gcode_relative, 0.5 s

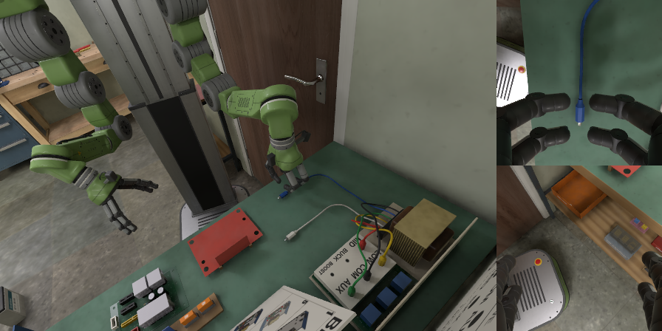R 365 -105 53, 18 52 -83, 92 -38 -4, 126, tips 18 -74 147, 18 74 147, -18 74 147, -18 -74 147. L 440 333 43, -1 0 -100, 93 36 -1, 16, tips 18 16 130, 18 -16 131, -18 -16 131, -18 16 131. Base. Camera 889 209 560, -74 4 -67, 23 95 -19

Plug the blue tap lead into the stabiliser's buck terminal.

T2 G91 G1 X1.7 Y1.5 Z-37.8 A0.1 B-0.4 C0.0 S19.6
